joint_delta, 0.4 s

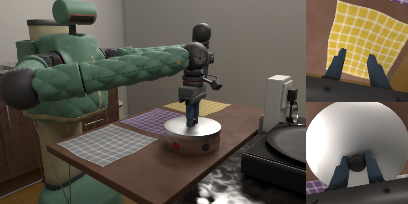R joints 92 41 -83 91 91 -98 49, 860 -222 863, 0 -1 -100, 0 -100 1, 29. L joints 93 45 -77 110 97 -103 -32, 720 170 931, 0 0 -100, -99 14 0, 40. Torso joints 443. Base. Camera 1189 -958 1146, -53 81 -26, 84 54 -2

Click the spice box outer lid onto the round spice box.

R492500499500495506499471 L500499500499500500499500 B500500500
